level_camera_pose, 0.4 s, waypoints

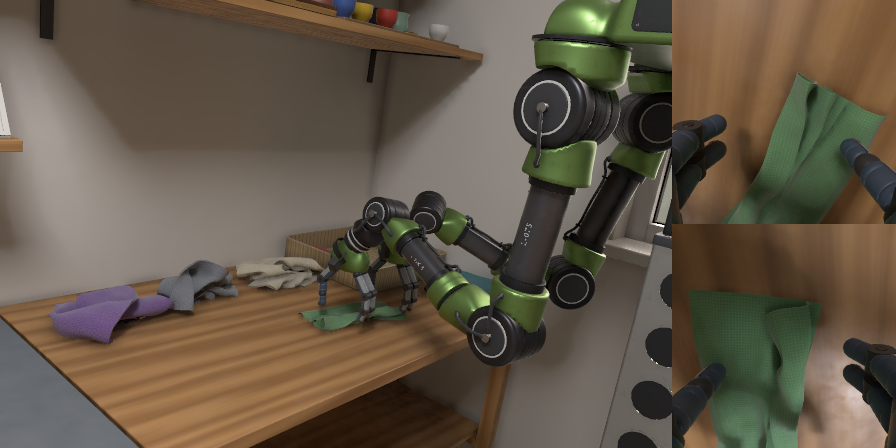R 189 482 1347, 0 100 0, 69 0 -72, 94, tips 0 -56 146, 12 55 147, -12 55 147. L 80 483 1246, 0 100 0, -83 0 56, 91, tips 0 54 146, 12 -53 146, -12 -54 147. Base. Camera 533, 3 23 97, 99 -13 0
R547621587500600500569500428094t500500500i500500500m500500500 L520621561500600500417500556091t500500500i500500500m500500500 B500500500

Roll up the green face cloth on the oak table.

R548621586500600500568500427081t500506500i500493500m500493500 L520621561500600500417500556076t500492500i500508500m500508500
